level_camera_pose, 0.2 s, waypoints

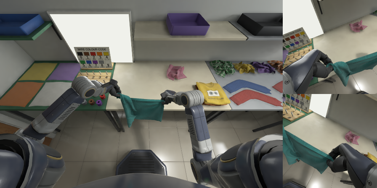R 137 559 322, -26 96 -8, 0 8 100, 0, tips 17 47 121, 21 59 126, 4 55 124, -13 53 122, -28 54 109. L -135 510 346, 34 94 -8, 1 -9 -100, 0, tips 15 -48 121, 21 -61 126, 4 -59 124, -12 -54 122, -28 -57 109. Base. Head 0 55. Camera 1481, 0 82 57, 100 0 0
R534640330474596492500508600000t500500500i500500500m500500500r500500500l500500500 L466627337534594492501491400000t500500500i500500500m500500500r500500500l500500500 B500500500 E500500

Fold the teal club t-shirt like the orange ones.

R534645330474596492500508600000t502517492i499483494m500497498 L466633337t503483492i499517494m500505498r500499500
